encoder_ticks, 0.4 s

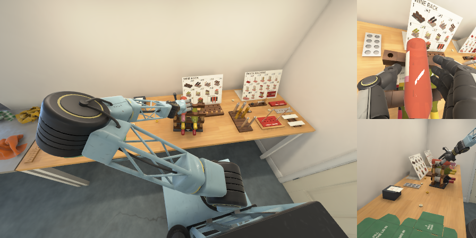R joints -72 54 -68 136 -13 -12 142, 663 -8 245, 63 -47 -62, -31 -88 35, 76, tips 0 -50 176, 30 48 178, 0 49 178, -30 49 178. Torso joints 577. Base. Camera 14 186 922, 61 -14 -78, -23 -97 0
1233,2659,1275,3591,1901,1914,3669,76,0,-50,176,30,48,178,0,49,178,-30,49,178,577,0,0,2048

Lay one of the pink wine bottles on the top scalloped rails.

1216,2620,1248,3589,1890,1944,3647,90,0,-59,176,30,56,178,0,56,178,-30,56,178,577,0,0,2048
